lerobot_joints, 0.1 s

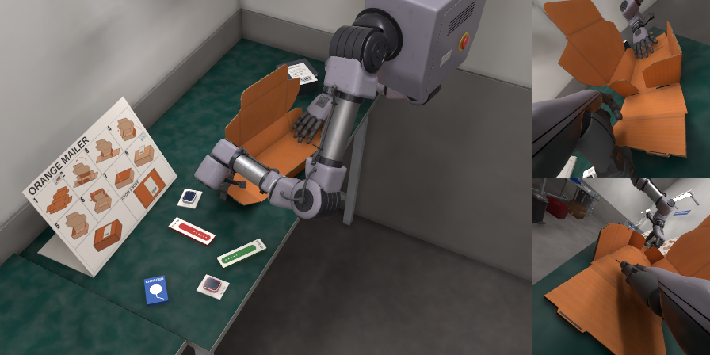R joints -3 -4 87 44 -87 -97, 335 -100 748, 1 19 -98, -4 98 19, 30, tips 55 104 74, 30 143 97, 5 155 100, -20 145 97, -44 122 86. L joints -15 34 103 69 -59 -64, 362 332 819, 9 -8 -99, -52 84 -11, 28, tips 16 -17 108, 24 -77 110, 5 -44 75, -11 -40 66, -27 -37 60. Torso joints 551. Base. Camera -524 1213 2112, 45 -54 -71, -77 -64 0
{"right_j1.pos": -2.9, "right_j2.pos": -3.8, "right_j3.pos": 86.7, "right_j4.pos": 44.3, "right_j5.pos": -86.6, "right_j6.pos": -96.7, "right_grip.pos": 31, "right_thumb_x.pos": 55.1, "right_thumb_y.pos": 103.8, "right_thumb_z.pos": 74.3, "right_index_x.pos": 30.3, "right_index_y.pos": 143.1, "right_index_z.pos": 96.6, "right_middle_x.pos": 5.0, "right_middle_y.pos": 154.7, "right_middle_z.pos": 100.2, "right_ring_x.pos": -20.1, "right_ring_y.pos": 144.7, "right_ring_z.pos": 97.3, "right_little_x.pos": -44.3, "right_little_y.pos": 122.0, "right_little_z.pos": 85.6, "left_j1.pos": -15.4, "left_j2.pos": 33.7, "left_j3.pos": 102.7, "left_j4.pos": 69.4, "left_j5.pos": -59.1, "left_j6.pos": -63.7, "left_grip.pos": 30, "left_thumb_x.pos": 16.3, "left_thumb_y.pos": -16.6, "left_thumb_z.pos": 107.9, "left_index_x.pos": 23.6, "left_index_y.pos": -76.7, "left_index_z.pos": 109.9, "left_middle_x.pos": 5.0, "left_middle_y.pos": -43.5, "left_middle_z.pos": 74.5, "left_ring_x.pos": -11.3, "left_ring_y.pos": -39.9, "left_ring_z.pos": 66.2, "left_little_x.pos": -27.0, "left_little_y.pos": -37.3, "left_little_z.pos": 59.7, "t1.pos": 551.4, "forward.pos": 0.0, "left.pos": 0.0, "turn_left.pos": 0.0}

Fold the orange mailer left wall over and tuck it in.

{"right_j1.pos": -3.1, "right_j2.pos": -7.1, "right_j3.pos": 85.7, "right_j4.pos": 35.1, "right_j5.pos": -84.9, "right_j6.pos": -95.0, "right_grip.pos": 16, "right_thumb_x.pos": 55.2, "right_thumb_y.pos": 103.8, "right_thumb_z.pos": 74.3, "right_index_x.pos": 28.3, "right_index_y.pos": 134.0, "right_index_z.pos": 105.7, "right_middle_x.pos": 4.0, "right_middle_y.pos": 126.5, "right_middle_z.pos": 123.3, "right_ring_x.pos": -20.1, "right_ring_y.pos": 141.8, "right_ring_z.pos": 100.5, "right_little_x.pos": -44.5, "right_little_y.pos": 122.0, "right_little_z.pos": 85.6, "left_j1.pos": -16.6, "left_j2.pos": 34.4, "left_j3.pos": 105.6, "left_j4.pos": 68.8, "left_j5.pos": -58.9, "left_j6.pos": -60.9, "left_grip.pos": 29, "left_thumb_x.pos": 18.5, "left_thumb_y.pos": -17.3, "left_thumb_z.pos": 107.6, "left_index_x.pos": 23.9, "left_index_y.pos": -76.8, "left_index_z.pos": 110.0, "left_middle_x.pos": 5.0, "left_middle_y.pos": -42.8, "left_middle_z.pos": 74.5, "left_ring_x.pos": -11.3, "left_ring_y.pos": -39.3, "left_ring_z.pos": 66.0, "left_little_x.pos": -27.1, "left_little_y.pos": -37.7, "left_little_z.pos": 59.2, "t1.pos": 550.2, "forward.pos": -0.1, "left.pos": -0.1, "turn_left.pos": 0.0}
